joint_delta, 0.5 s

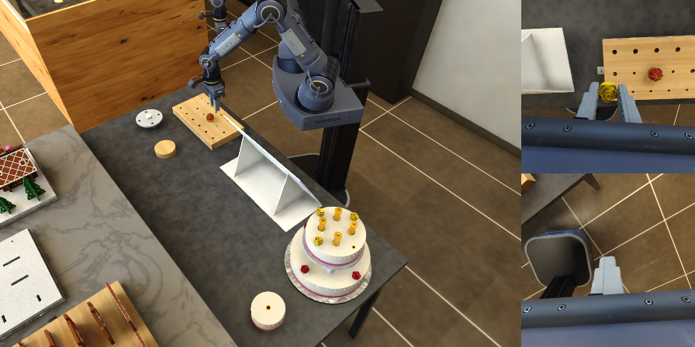R joints 23 20 -12 112 -20 39 -19, 353 -419 203, 0 0 -100, 0 -100 0, 0. L joints -29 42 -16 100 -12 46 45, 461 83 219, 0 0 -100, 33 -94 0, 25. Torso joints 587. Base. Camera 566 1360 1235, -15 -65 -75, -97 22 0

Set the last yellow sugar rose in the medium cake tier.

R500500500500500500500501 L646440540377466641194491 B500500500
